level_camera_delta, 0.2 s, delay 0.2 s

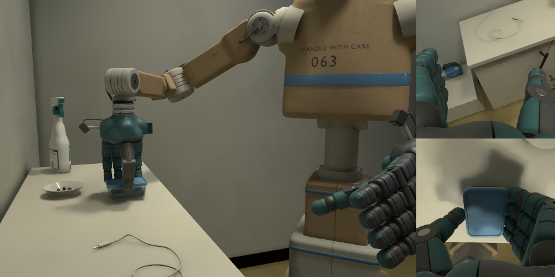R -228 248 964, 0 100 -1, -35 1 94, 72, tips 0 -51 180, 43 47 184, 14 47 184, -14 47 184, -43 47 184. L 222 197 542, -90 40 -15, -8 19 98, 156, tips 0 96 181, 43 -93 184, 14 -93 184, -14 -93 184, -43 -93 184. Camera 302, 0 14 99, 100 0 0

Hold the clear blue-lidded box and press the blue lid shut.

R501506501500500501497t500500500i500500500m500500500r500500500l500500500 L500500500t500500500i500500500m500500500r500500500l500500500
